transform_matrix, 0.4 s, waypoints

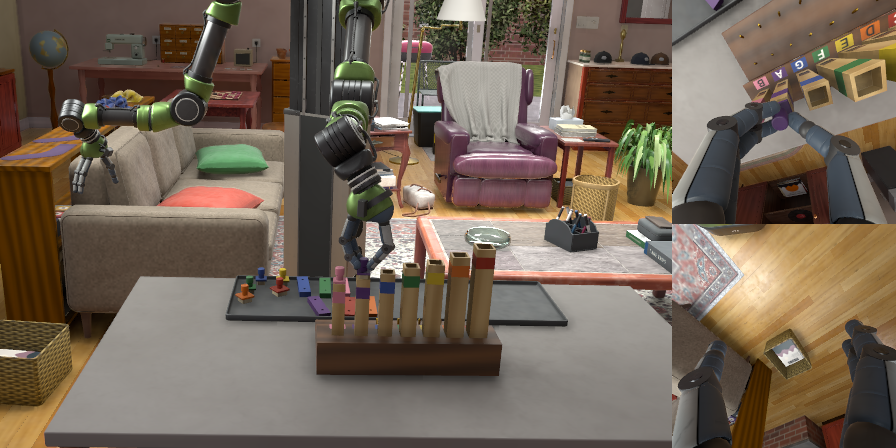R 275 -599 114, 0 0 -100, 100 0 0, 126, tips 0 -75 146, 12 74 147, -12 74 147. L 629 564 225, -1 -4 -100, -7 100 -4, 7, tips 0 12 145, 12 -13 147, -12 -13 146. Base. Camera 1790 1198 722, -81 -49 -31, -53 85 3
right matrix: 0.000 1.000 -0.002 0.275 1.000 0.000 0.001 -0.599 0.001 -0.002 -1.000 0.114; gripper: 0.126; thumb: 0.000 -0.075 0.146; index: 0.012 0.074 0.147; middle: -0.012 0.074 0.147
left matrix: -0.997 -0.071 -0.011 0.629 -0.070 0.997 -0.038 0.564 0.014 -0.038 -0.999 0.225; gripper: 0.007; thumb: 0.000 0.012 0.145; index: 0.012 -0.013 0.147; middle: -0.012 -0.013 0.146
base: 0.000 0.000 0.000

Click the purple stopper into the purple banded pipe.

right matrix: 0.000 1.000 -0.001 0.275 1.000 0.000 0.001 -0.599 0.001 -0.001 -1.000 0.114
left matrix: -0.997 -0.071 -0.010 0.629 -0.070 0.997 -0.038 0.564 0.013 -0.037 -0.999 0.222; gripper: 0.000; thumb: 0.000 0.002 0.141; index: 0.012 -0.003 0.143; middle: -0.012 -0.006 0.143
